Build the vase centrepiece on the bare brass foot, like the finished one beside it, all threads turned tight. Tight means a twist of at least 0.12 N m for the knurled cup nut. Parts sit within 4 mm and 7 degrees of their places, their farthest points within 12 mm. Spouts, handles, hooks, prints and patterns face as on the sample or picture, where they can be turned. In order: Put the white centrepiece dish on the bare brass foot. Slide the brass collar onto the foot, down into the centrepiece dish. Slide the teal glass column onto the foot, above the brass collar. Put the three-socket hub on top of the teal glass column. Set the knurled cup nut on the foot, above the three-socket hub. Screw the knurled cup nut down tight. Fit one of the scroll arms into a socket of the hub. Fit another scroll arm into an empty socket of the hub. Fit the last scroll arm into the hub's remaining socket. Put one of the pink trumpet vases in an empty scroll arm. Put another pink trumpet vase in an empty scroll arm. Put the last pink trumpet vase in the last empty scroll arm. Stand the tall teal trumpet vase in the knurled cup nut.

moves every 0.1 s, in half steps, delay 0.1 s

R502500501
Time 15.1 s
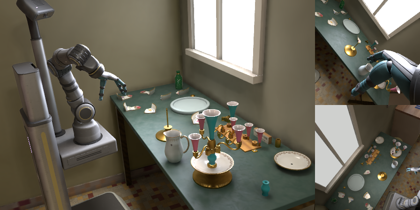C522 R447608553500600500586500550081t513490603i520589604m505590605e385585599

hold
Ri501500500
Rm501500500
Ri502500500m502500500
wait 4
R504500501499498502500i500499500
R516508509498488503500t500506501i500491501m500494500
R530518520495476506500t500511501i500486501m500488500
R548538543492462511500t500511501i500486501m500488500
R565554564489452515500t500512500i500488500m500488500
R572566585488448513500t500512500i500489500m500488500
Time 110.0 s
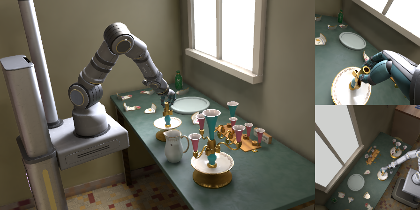C522 R502646608483595527581498559016t513524604i520551606m505553605e464548528

hold
hold
R501500498500496500500t501507499i499496499m500497499
R500500500502490497500t500499500i501500500m499500500
R500500500501470491500i500501500m500501500
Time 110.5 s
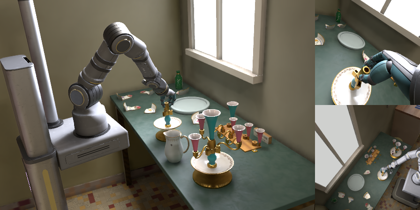C522 R502646608484595527581498559016t513523604i520552606m505553605e464548529

R499500502505448484500t500498500i500501500m500502500
R500500503506418475500t500498500i500502500m500502500
R499498502508396469500t500497500i500503500m500503500
R500498500508380466500t499495500i500508500m500505500e545564466
R500498500506374468500t499495500i500506500
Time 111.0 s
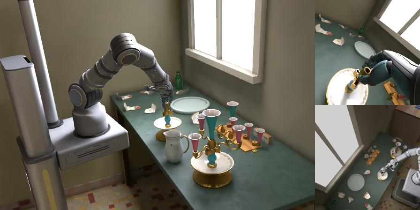C522 R501645609486597522540485591023t514520605i520555606m505556605e470556520

R500500500505372469500t499498500
R500500500504374471500t500501500
R498500499502374474500t500502500
R497498500499372474500
R497498500496372478500
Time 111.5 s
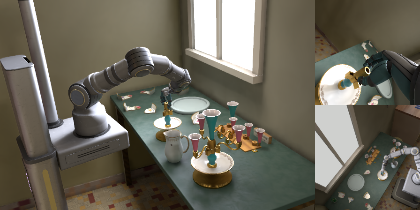C522 R501645609491599515445483582029t513518605i520560606m505560605e480569523

R497498500497370480500
R497498500496370482500
R497498500495370484500
R497498500493370485500
R497496500491374489500
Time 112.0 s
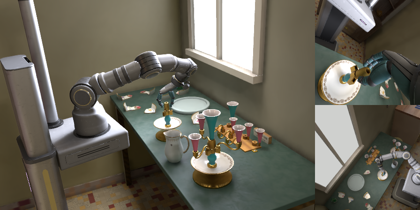C522 R501645608496600507400496500029t513518605i520560606m505560605e486577544

R497496500491390491500
R497496500492412494500
R498496499495446496500
R500498500497474498500
hold
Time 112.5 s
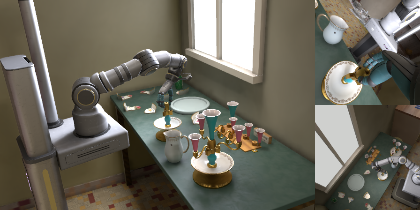C522 R501645608499600500421500438029t513518605i520560606m505560605e484579560

hold
hold
R500498500500504500500t500505500i500493500m500495500
R500498500500508500500
R501498498501512498500t500505500i500492499m500495500
R500500497501512498500t500502500i500492499m500494500
